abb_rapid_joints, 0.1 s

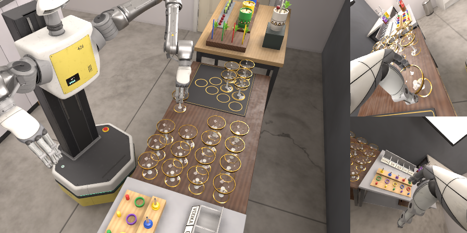R joints 74 108 -47 107 -79 76 -156, 496 -417 402, 0 0 -100, 100 0 0, 104, tips 9 -10 133, 25 112 135, 7 113 135, -11 113 131. L joints 99 90 -118 133 91 -22 -5, 510 282 114, 0 0 -100, -50 87 0, 79, tips 11 -5 134, 26 -99 136, 7 -100 135, -11 -44 66. Torso joints 588. Base. Camera 1093 -597 1043, -40 57 -72, 82 57 0
T_ROB_R: MoveAbsJ [74.2,107.8,-46.8,106.8,-79.2,75.7,-155.7], vmax, fine, tool0;
T_ROB_R: g_MoveTo 103.7;
T_ROB_R: Set_thumb [8.8,-10.0,133.1];
T_ROB_R: Set_index [24.9,112.2,134.9];
T_ROB_R: Set_middle [6.5,112.7,135.3];
T_ROB_R: Set_ring [-11.4,113.1,131.3];
T_ROB_L: MoveAbsJ [98.6,89.6,-117.5,133.0,90.8,-22.1,-4.7], vmax, fine, tool0;
T_ROB_L: g_MoveTo 78.7;
T_ROB_L: Set_thumb [11.0,-4.5,134.3];
T_ROB_L: Set_index [25.7,-99.0,135.8];
T_ROB_L: Set_middle [6.8,-99.8,135.2];
T_ROB_L: Set_ring [-10.8,-43.6,65.8];
Set_torso [587.9];
Set_base [0.0,0.0,0.0];

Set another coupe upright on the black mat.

T_ROB_L: MoveAbsJ [99.9,95.7,-114.1,130.2,108.3,-29.2,-22.6], vmax, fine, tool0;
T_ROB_L: g_MoveTo 63.7;
T_ROB_L: Set_thumb [11.0,-15.6,134.4];
T_ROB_L: Set_index [25.5,-93.4,136.2];
T_ROB_L: Set_middle [6.7,-93.3,135.2];
T_ROB_L: Set_ring [-10.8,-44.6,62.8];
